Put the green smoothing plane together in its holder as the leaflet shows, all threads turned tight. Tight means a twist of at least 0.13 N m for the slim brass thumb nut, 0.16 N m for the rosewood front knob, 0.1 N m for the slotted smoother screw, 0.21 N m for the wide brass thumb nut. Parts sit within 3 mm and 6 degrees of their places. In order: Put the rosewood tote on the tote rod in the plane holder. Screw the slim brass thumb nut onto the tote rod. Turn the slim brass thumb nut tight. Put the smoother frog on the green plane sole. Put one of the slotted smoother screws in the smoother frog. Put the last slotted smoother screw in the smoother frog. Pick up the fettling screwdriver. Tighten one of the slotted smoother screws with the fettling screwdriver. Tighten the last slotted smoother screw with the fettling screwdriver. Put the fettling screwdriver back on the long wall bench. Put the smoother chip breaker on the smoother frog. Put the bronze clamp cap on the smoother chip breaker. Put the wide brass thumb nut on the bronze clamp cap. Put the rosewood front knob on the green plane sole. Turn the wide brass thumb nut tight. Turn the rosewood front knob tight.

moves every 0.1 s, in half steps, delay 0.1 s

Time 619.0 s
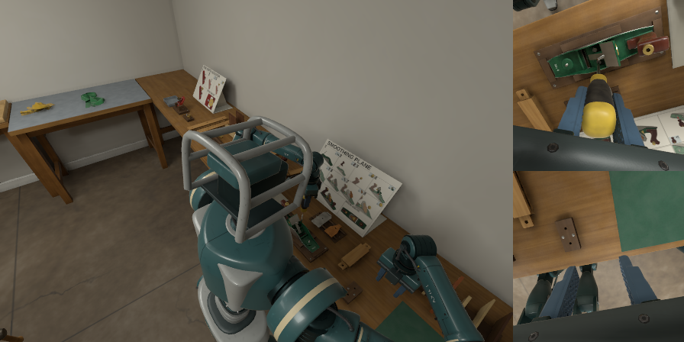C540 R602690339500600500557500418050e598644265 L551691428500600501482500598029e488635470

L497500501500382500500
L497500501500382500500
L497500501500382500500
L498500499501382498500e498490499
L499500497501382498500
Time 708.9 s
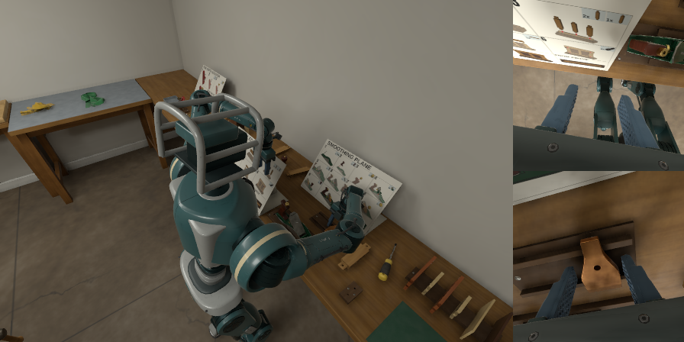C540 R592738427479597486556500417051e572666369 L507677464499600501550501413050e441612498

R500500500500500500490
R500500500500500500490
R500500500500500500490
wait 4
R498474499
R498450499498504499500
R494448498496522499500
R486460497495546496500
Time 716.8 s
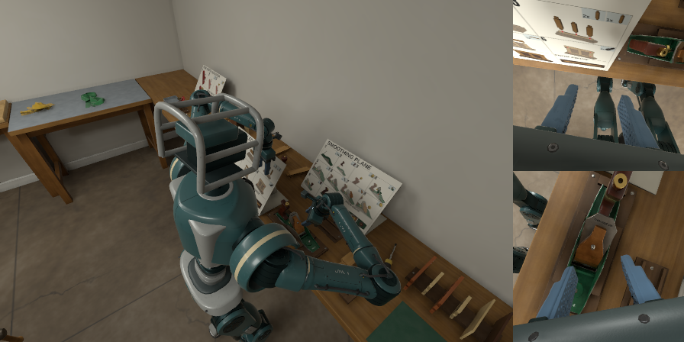C540 R554709422476590535523470593054e583663330 L507677464499600501550501413050e441612497

R514464503515418465500
R515464501512418466500
R515464501512416466500
R514464503511416468500
R514466503511416470500
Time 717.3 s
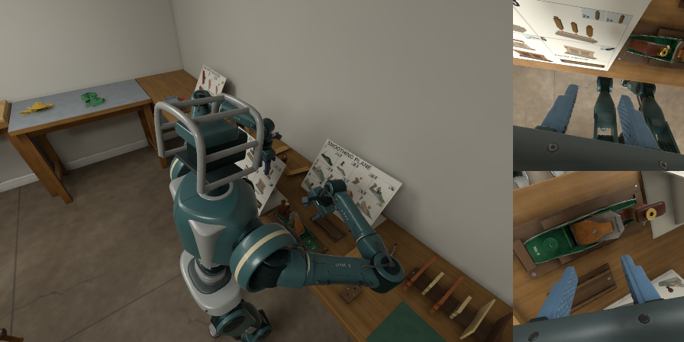C540 R558700423480594529449465579054e584657334 L507677464499600501550501413050e441612497

R515466501510416472500
R515464501509414474500
R515464501508414473500e501472520
R514466503507414475500e501468522
R514466503506412477500
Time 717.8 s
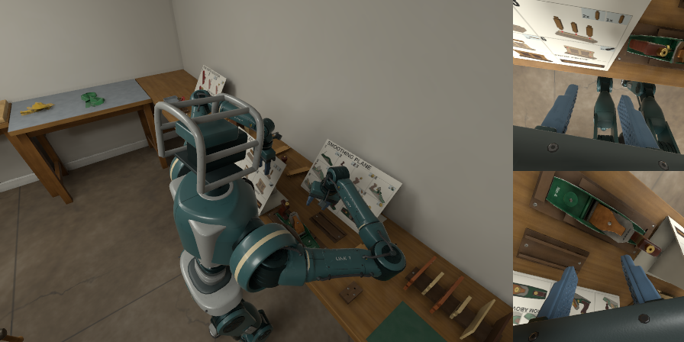C540 R562690423486597521402483512054e585651339 L507677464499600501550501413050e441612497

R515464501506412479500
R515464501503412480500
R515464501503412480500
R515464501502412482500
R515466501502412484500
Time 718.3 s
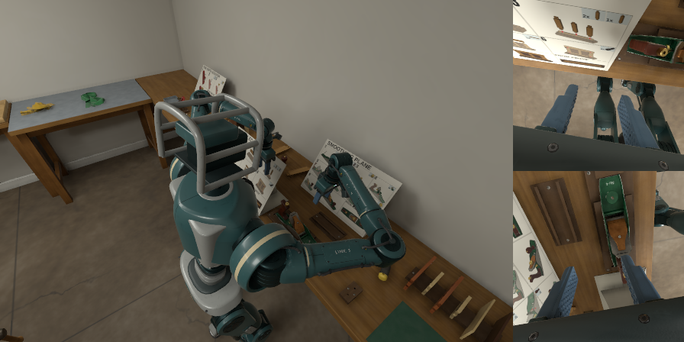C540 R566680424491599514424502435054e584644344 L507677464499600501550501413050e441612497

R515466501501410485500
R514464503498410487500
R514464503498412487500e494466517
R514464503498410489500e493454514
R515464501495410490500e491448514
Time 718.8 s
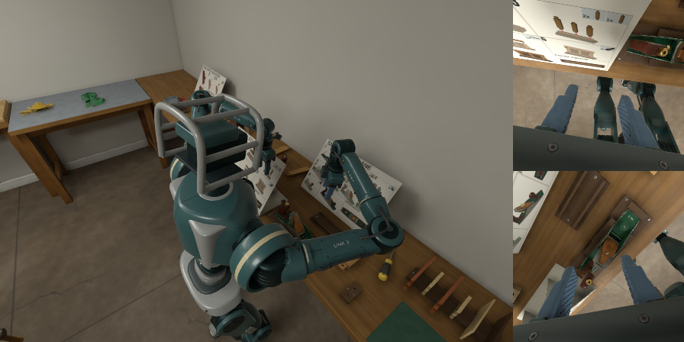C540 R570670424496600506499506400054e583637350 L507677464499600501550501413050e441612497

R515466501496414492500e490450511
R513472500496424494500e488452509
R508482501497454497500e491464501
Re496484501
R500500500
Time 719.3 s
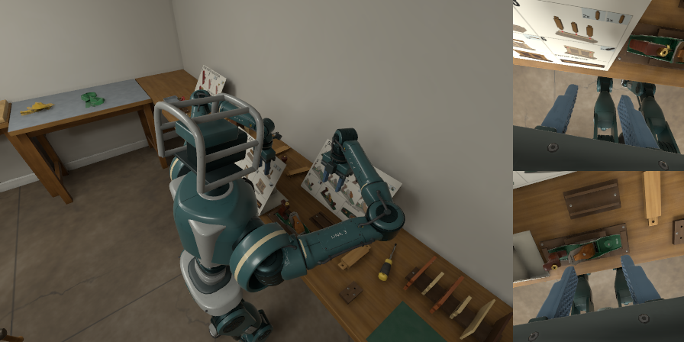C540 R573663424499600500558500418054e580625352 L507677464499600501550501413050e441612498

hold
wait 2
B500502500
B500504500
B500505500
B500506500
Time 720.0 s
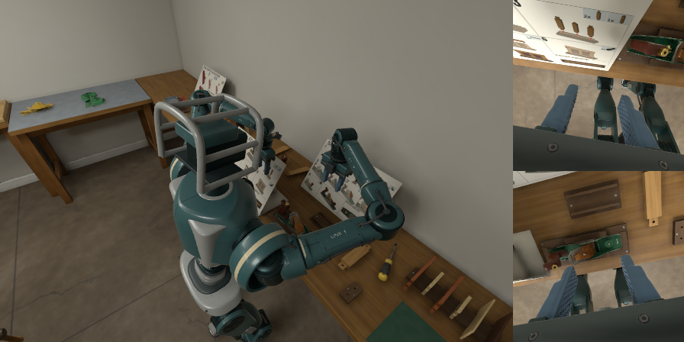C540 R572663425499600500557500418054e580624353 L507677464499600501550501413050e441612498

B500508500
B500509500
B500511500
B499512500
B499513500
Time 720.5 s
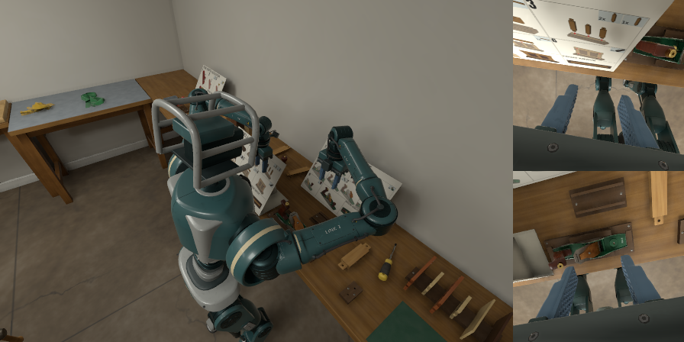C540 R570663428499600500557500418054e577624356 L504677468499600501550501413050e438612502

B500515499
B500516499
B500517500
B500519500
B500520500
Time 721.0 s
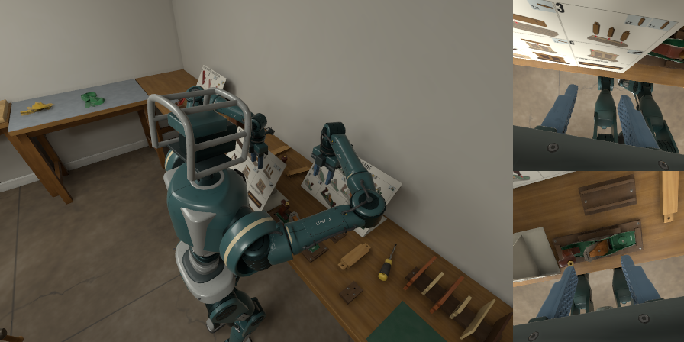C540 R565663435499600500557500418054e572624363 L499677475499600501550501413050e433612508

B499521500
B499523500
B500524499
B500525499
B499526500
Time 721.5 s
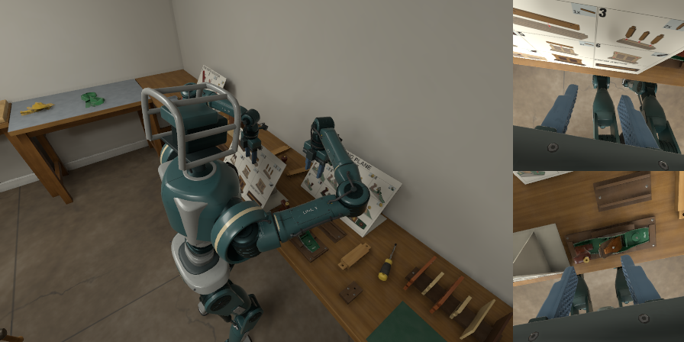C540 R557663445499600500557500418054e565624372 L492677484500600501550501413050e426612518

B499527500
B500528500
B500529499
B499530499
B499531500
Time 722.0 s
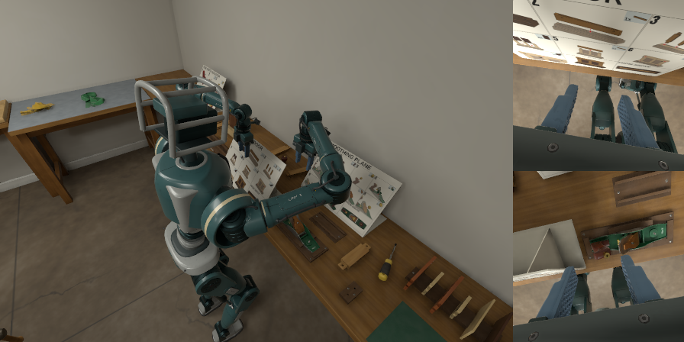C540 R549663457499600500557500418054e556624384 L483677497499600501550501413050e417612531

B499532500
B500533499
B500534499
B499535500
B499535500
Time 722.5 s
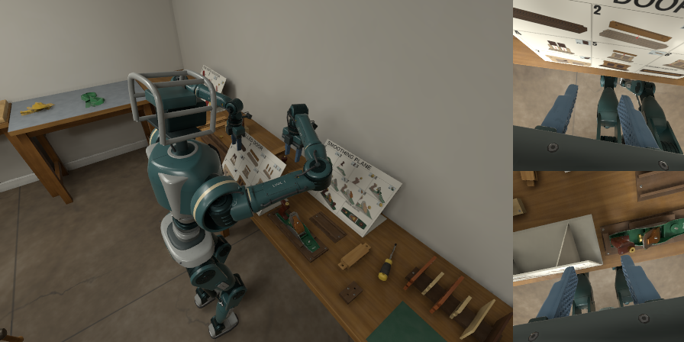C540 R539663471499600500557500418054e546624399 L473677511499600501549501413050e407612545

B499536499
B500537499
B500537500
B499538500
B499538499
